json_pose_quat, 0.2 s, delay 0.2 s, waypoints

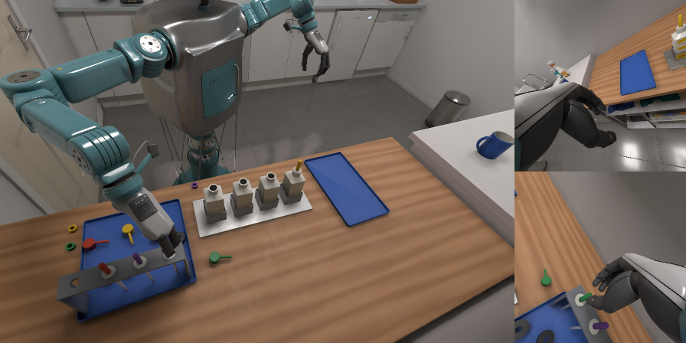R 464 -570 209, 0 -1 -100, 98 -18 0, 18, tips 15 30 125, 24 63 125, 6 64 126. L 401 238 278, 0 0 -100, -100 1 0, 46, tips 15 -16 124, 23 -77 125, 6 -77 126. Base. Camera 719 -676 710, -32 59 -75, 82 57 10
{"right": {"position": [0.464, -0.570, 0.209], "rotation": [0.003, 0.767, 0.641, -0.002], "gripper": 0.018, "thumb": [0.015, 0.030, 0.125], "index": [0.024, 0.063, 0.125], "middle": [0.006, 0.064, 0.126]}, "left": {"position": [0.401, 0.238, 0.278], "rotation": [0.000, 0.704, -0.710, 0.002], "gripper": 0.046, "thumb": [0.015, -0.016, 0.124], "index": [0.023, -0.077, 0.125], "middle": [0.006, -0.077, 0.126]}, "base": [0.000, 0.000, 0.000]}

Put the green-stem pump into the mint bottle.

{"right": {"position": [0.464, -0.571, 0.210], "rotation": [0.003, 0.768, 0.641, -0.003], "thumb": [0.015, 0.030, 0.124], "index": [0.025, 0.064, 0.125], "middle": [0.006, 0.064, 0.125]}, "left": {"rotation": [0.001, 0.699, -0.715, -0.001], "gripper": 0.045, "index": [0.024, -0.076, 0.125]}}
